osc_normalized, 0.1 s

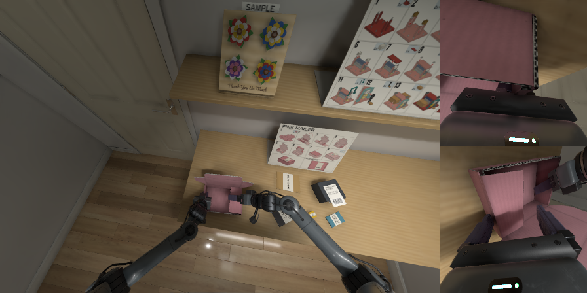R 336 -94 101, 19 59 -78, -2 80 60, 92. L 367 92 22, 55 -6 -83, 10 99 -1, 13. Base. Head 0 63. Camera 223 0 946, 45 0 -89, 0 -100 0

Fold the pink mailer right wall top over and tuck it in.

[0.000, 0.000, 0.000, 0.000, 0.000, 0.000, -0.95, 0.000, 0.000, 0.000, 0.000, 0.000, 0.000, 0.81, 0.000, 0.000, 0.000, 0.000, 0.000]
